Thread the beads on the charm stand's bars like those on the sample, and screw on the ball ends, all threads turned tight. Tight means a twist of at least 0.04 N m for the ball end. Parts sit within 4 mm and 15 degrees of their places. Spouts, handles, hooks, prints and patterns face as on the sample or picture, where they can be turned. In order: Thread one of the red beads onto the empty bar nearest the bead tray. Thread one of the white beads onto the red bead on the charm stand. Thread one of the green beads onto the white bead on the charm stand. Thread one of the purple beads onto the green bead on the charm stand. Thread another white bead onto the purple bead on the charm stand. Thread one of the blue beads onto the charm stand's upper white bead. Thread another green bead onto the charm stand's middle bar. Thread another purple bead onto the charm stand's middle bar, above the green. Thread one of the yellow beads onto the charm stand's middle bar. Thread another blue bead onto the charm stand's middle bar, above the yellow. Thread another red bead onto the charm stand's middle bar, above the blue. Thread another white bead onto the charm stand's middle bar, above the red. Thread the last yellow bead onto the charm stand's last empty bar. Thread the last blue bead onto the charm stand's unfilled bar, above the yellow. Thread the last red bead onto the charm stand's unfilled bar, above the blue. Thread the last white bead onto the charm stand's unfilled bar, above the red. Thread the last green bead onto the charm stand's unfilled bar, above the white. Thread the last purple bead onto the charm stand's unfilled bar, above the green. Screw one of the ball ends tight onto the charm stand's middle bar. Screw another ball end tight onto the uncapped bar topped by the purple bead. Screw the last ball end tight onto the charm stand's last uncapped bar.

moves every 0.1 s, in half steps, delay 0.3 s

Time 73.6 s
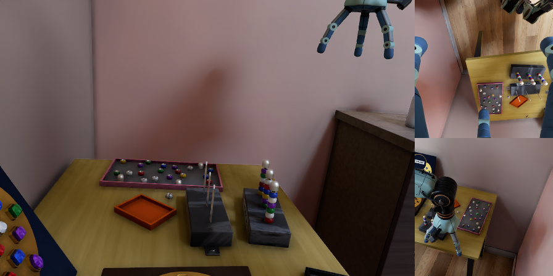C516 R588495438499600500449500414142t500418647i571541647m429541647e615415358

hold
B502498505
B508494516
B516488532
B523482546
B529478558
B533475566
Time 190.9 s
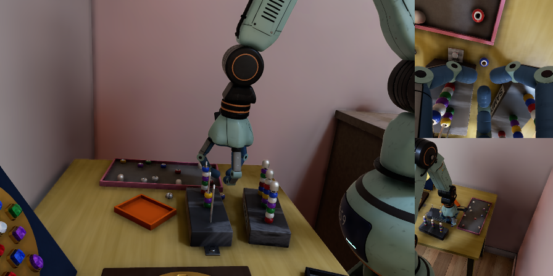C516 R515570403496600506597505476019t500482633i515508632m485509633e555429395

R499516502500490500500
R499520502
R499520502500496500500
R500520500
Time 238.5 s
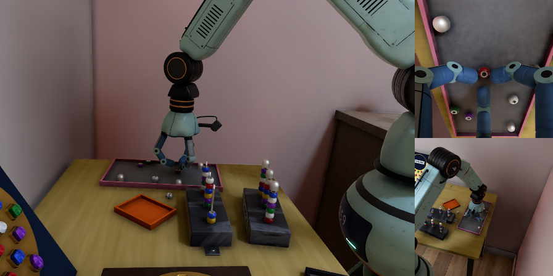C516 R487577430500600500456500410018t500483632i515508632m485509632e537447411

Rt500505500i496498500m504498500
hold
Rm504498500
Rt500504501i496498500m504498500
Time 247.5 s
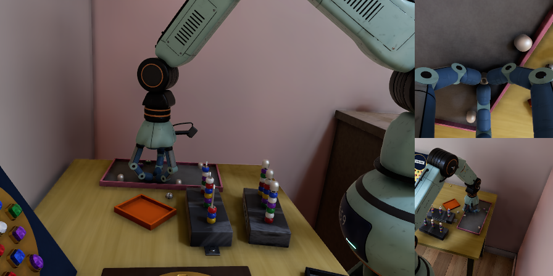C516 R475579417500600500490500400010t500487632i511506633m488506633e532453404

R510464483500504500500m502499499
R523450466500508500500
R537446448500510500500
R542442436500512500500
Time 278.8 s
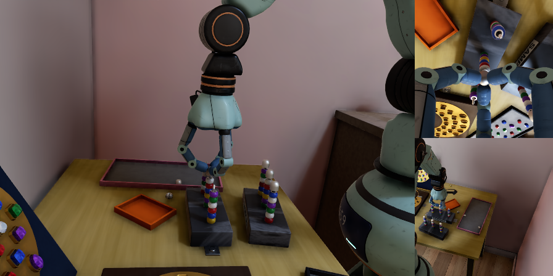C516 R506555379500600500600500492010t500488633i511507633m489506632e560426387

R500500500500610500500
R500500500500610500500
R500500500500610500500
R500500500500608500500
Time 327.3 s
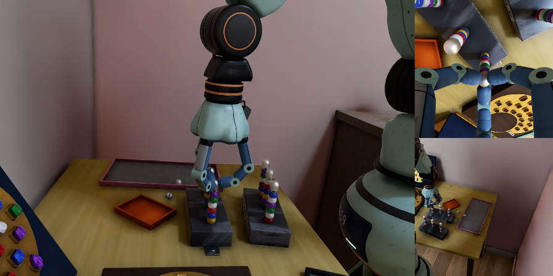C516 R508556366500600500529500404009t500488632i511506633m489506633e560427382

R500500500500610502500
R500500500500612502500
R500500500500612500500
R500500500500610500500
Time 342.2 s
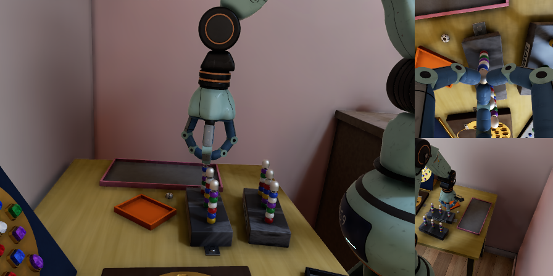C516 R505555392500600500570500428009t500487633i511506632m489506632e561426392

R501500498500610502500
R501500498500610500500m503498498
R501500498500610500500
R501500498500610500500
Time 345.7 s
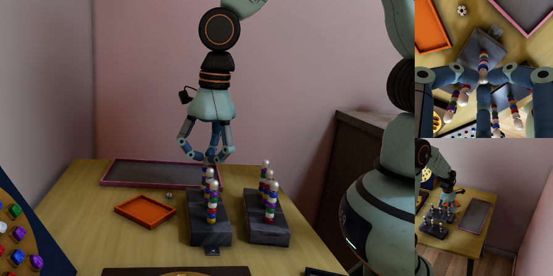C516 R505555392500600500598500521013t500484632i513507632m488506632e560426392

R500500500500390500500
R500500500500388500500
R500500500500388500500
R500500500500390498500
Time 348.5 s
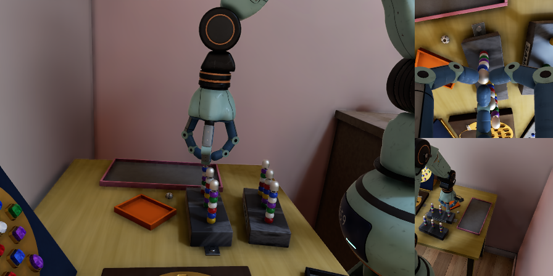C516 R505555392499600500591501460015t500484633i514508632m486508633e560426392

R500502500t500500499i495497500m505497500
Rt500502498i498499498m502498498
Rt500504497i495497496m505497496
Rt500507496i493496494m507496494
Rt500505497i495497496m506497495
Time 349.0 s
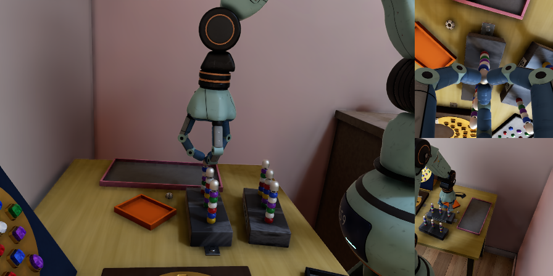C516 R505555392499600500597501477009t500487633i511506634m490506634e560426392

R500502500500508500500t500505497i493496495m507496495
R500502500500546500500i494496495m506496495
R500502500500588500500i493496495m507495495
R500502500500606500500t500506497m508495494
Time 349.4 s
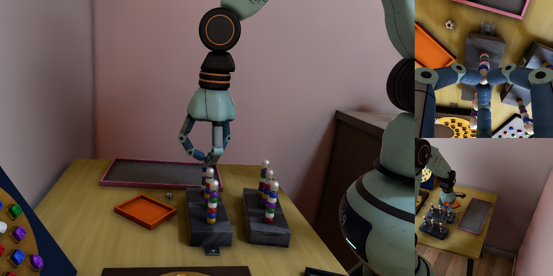C516 R505555392499600500597501475009t500487633i511506633m490507633e560426392

R500502500500610500500i492495494
R500502500500612500500
R500502500500614500500
R500502500500612500500
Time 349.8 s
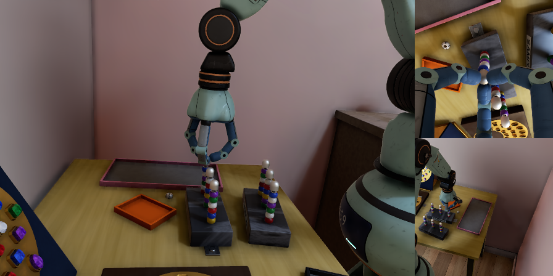C516 R505555392499600500556501417009t500487633i511506633m490507633e560426392

R500502500500610500500
R500502500500612500500
R500502500500612500500
R500502500500612500500
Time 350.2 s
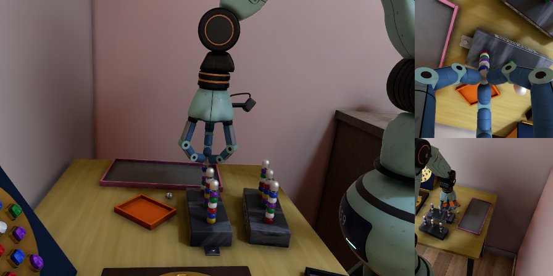C516 R505555392500600500476500403009t500487633i511506633m490507633e560426392

R500502500500610500500
R500502500500614500500
R500502500500612500500
R500502500500610500500
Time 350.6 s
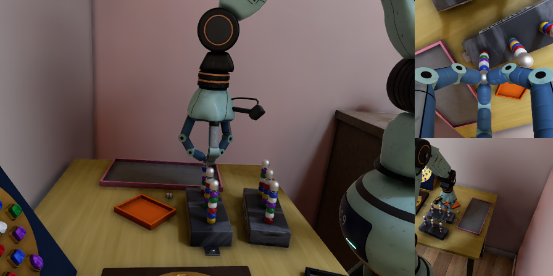C516 R505555392500600500412500453009t500487633i511506633m490507633e560426392

R500502500500612500500
R500502500500612500500
R500502500500612500500m508494493
R500502500502612500500
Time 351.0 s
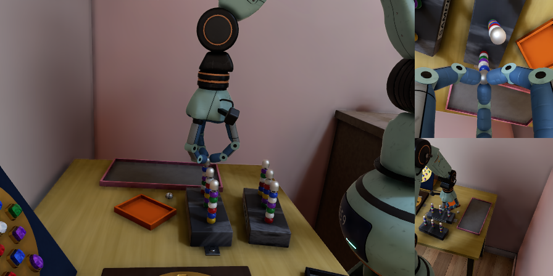C516 R505555392501600500406501534009t500487633i511506633m490507633e560426392

R500502500502612501500
R500502500500612502500
R500502500500612500500
R500502500500610500500
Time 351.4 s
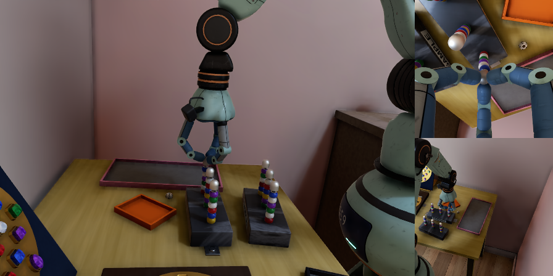C516 R505555392500600500462500592009t500487633i511506633m490506633e560426392

R500500500502610500500
R500500500502612500500
R500502500500612502500
R500502500500610502500
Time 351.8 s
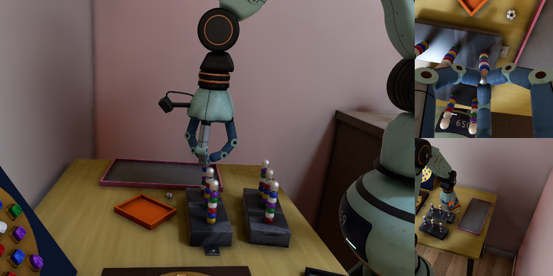C516 R505555392500600499543501590009t500487633i511506633m490506633e560426392

R500500500500602500500
R500500500500564500500
hold
Rt500505498i493496495m507494494
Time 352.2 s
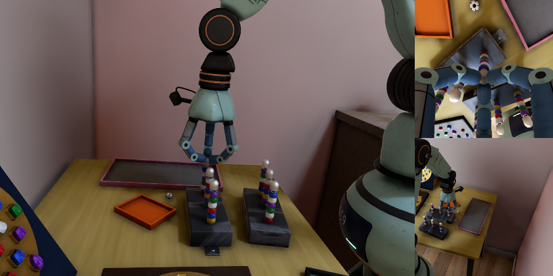C516 R505555392499600499595501530009t500487633i511506633m490506633e560426392

Rt500504498i494497496m506495495
Rt500503499i496498497m504496496
Rt500501500i498499499m502499499
Rt500499500i501501500m499501500
Rt500497500i503502500m497502500
Rt500496500
Rt500497500i503502500m497502500
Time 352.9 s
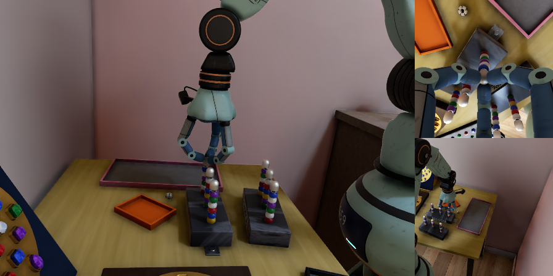C516 R505555392499600500598501521009t500487633i511506633m489506633e560426392

Rm498501500
Ri501500500
R500500500500494500500
R500500500500458500500
R500500500500418498500m500499499
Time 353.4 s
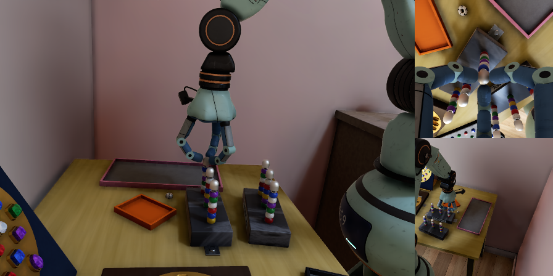C516 R505555392499600500598501521017t500484633i514509633m486509633e560426392

R500500500500402498500
R500500500500398500500t500501500
R500500500500398500500
R500500500500398500500
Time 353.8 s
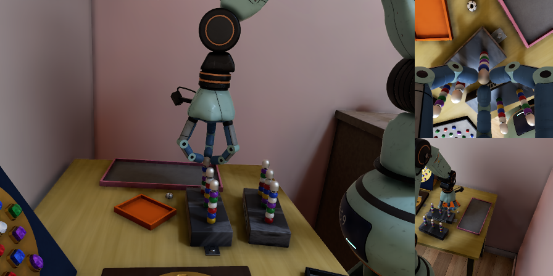C516 R505555392500600499581500559017t500483633i514508633m486508633e560426392

R500500500500396500500
R500500500500398500500
R500500500500398498500
R500500500500398498500
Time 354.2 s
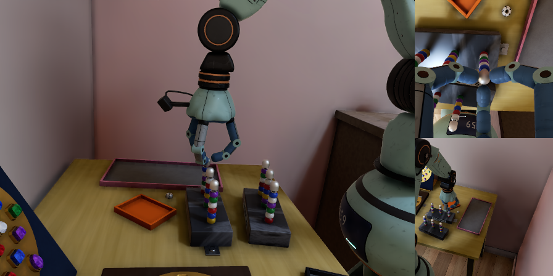C516 R505555392500600500517500599016t500484633i514508633m486508632e560426392

R500500500498396499500
R500500500498396500500
R500500500500396500500
R500500500500398500500
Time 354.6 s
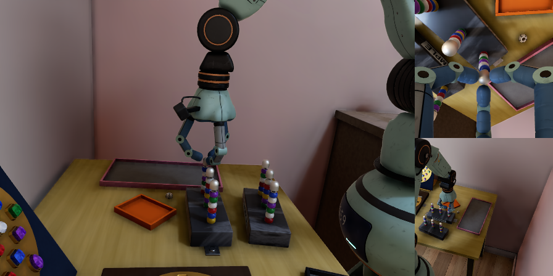C516 R505555392500600500443500582016t500484633i514508633m486508632e560426392

R500500500500398500500
R500500500500396498500
R500500500500398498500
R500500500500396500500
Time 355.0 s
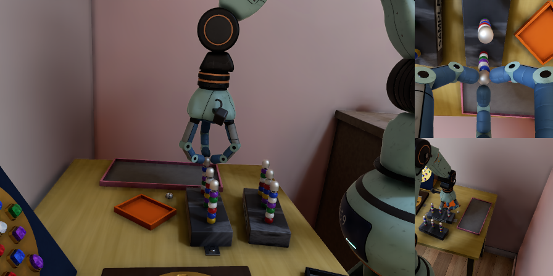C516 R505555392500600500402500518016t500484633i514508633m486508632e560426392

R500500500500396500500
R500500500500398500500
R500500500500398500500
R500500500500398500500
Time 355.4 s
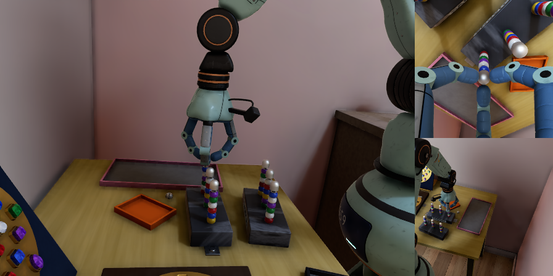C516 R505555392500600500418500443016t500484633i514508633m486508632e560426392

R500500500500396498500
R500500500500396498500
R500500500500398500500
R500500500500398500500
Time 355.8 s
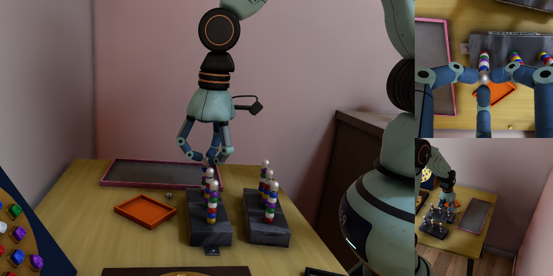C516 R505555392500600501481501402016t500484633i514508633m486508632e560426392

R500500500500398500500
R500502500500402500500
R500504500500440500500
R500504500500480500500
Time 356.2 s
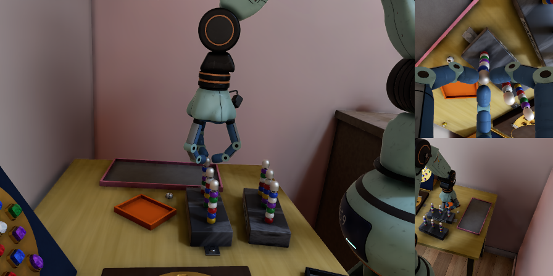C516 R505555392500600501563501422016t500484633i514508633m486508632e560426392

hold
R500502500500500500500
Rt500505499i495497499m504498500
R500500500
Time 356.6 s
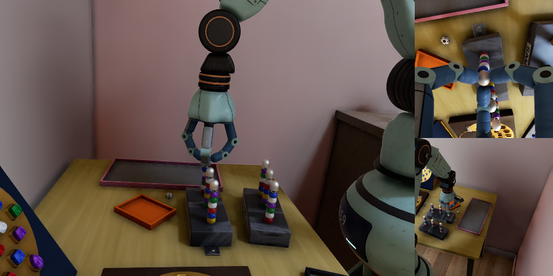C516 R505556392499600501581501442016t500484633i514508633m486508632e560426392

Rt500505500
Rt500500499i499500500m501500500
Rt500503498i496498497m504498497
Rt500506495i492495493m508495493
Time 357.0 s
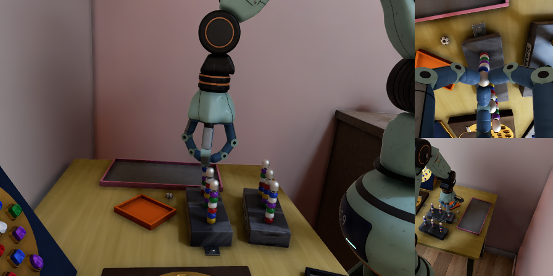C516 R505556392499600501581501442010t500487633i511506633m488507633e560426392

Rt500508494i489494491m511494491
Ri490494492m510494492
Ri490494493
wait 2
R500500500500544500500
R500500500500586500500
R500500500500600500500
R500500500500602500500
R500500500500602500500
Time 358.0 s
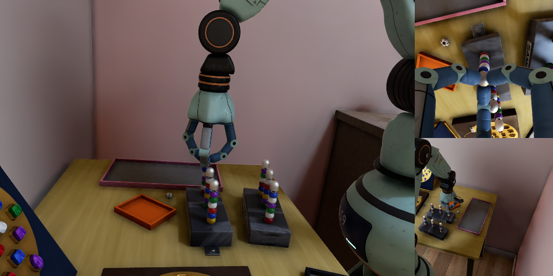C516 R505556392500600501566501425009t500487632i511506632m489506632e559427392

R500500500500604502500
R498500500500602502500
R498500500500604500500
R498500500500602500500
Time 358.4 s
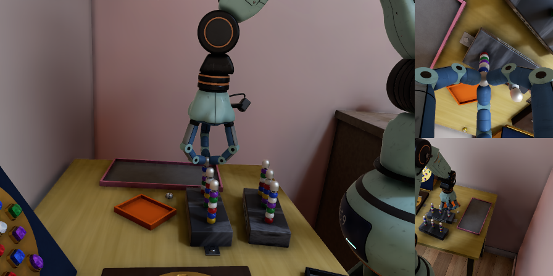C516 R505556392500600500496500400009t500487632i511506632m489506632e559427392

R498500500500604500500
R498500500500602500500
R498500500500602500500
R498500500500604500500
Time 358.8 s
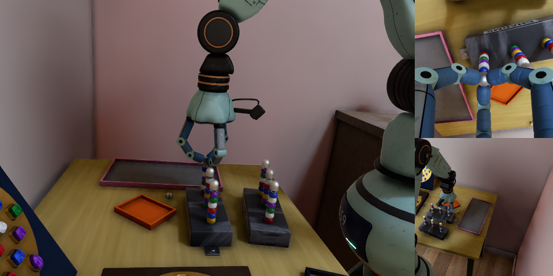C516 R505556392500600500426500432009t500487632i511506632m489506632e559427392

R498500500500602500500
R499500502502602500500
R499500502502604500500
R500500502500602502500
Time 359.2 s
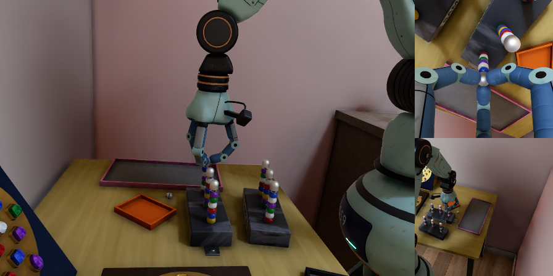C516 R505556392501600500400501503009t500487632i511506632m489506632e559427392

R500500502500602502500
R500500502500602500500
R500500502500604500500
R500500502500602500500
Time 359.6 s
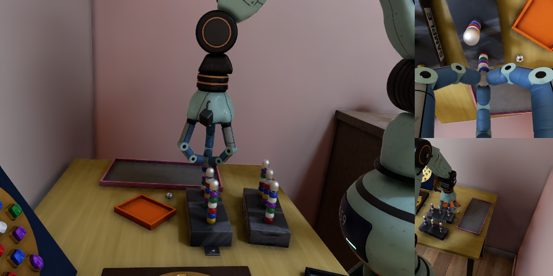C516 R505556392500600500431500573009t500487632i511506632m489506632e559427392

R500500502502602500500
R500500502502602500500
R500500500500604502500
R500500500500604502500i491495493m509493492
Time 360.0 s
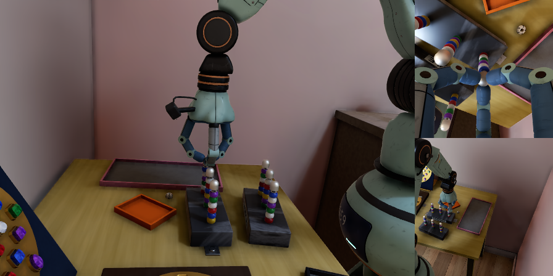C516 R505556392500600499502501600009t500487632i511506632m489506632e559427392

R500500500500602500500t500507496i492496495m507493494
R500500500500602500500t500506496i492499496m504493495
R500500500500596500500i491501496m504491495
R500500502500562500500t500507496i489501495m505490494
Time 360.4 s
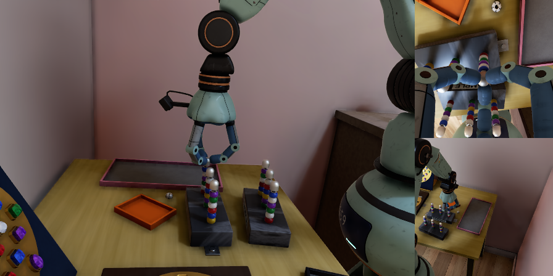C516 R505556392499600499572501570010t500487632i513503632m490508632e559427392

hold
Rt500507496i488501494m506489493
R500500500t500508495i487501493m507489492
Ri487502493m506488492
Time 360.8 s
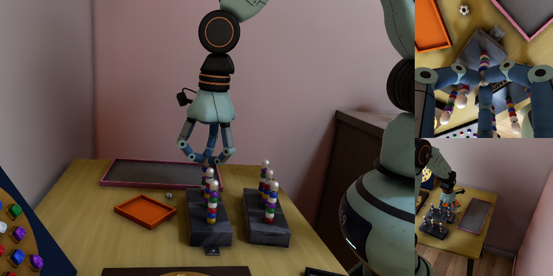C516 R505556392499600499598501522010t500487632i513502632m490508632e560426392

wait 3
Rt500505497i493499496m505494495
Rt500501499i498500499m501498499
Rt500498500i501501500m499501500
Rt500497500i503502500m497502500
Rm497501500
Ri502501500
R500498500i501502500m499499500
Ri499503500
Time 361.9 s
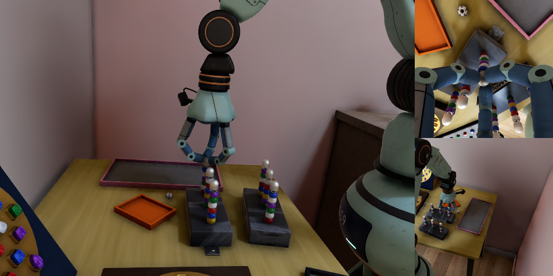C516 R505556392499600499598501522013t500485632i514503632m489509632e560426392

R500494500t500498500i500504500m498500500
R500486500
R500476500t500492500i507506500m492503500
R500460500t500490500i508506500m491504500
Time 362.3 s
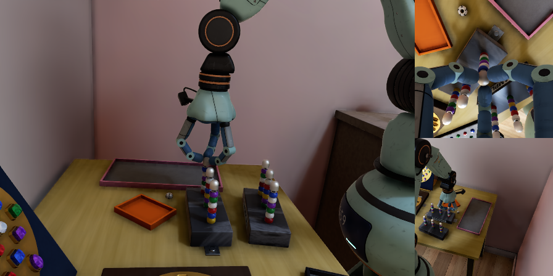C516 R505556392499600499598501522015t500485632i515506632m487509632e560426392

R500444500
R500428500
R500418500
R498414500
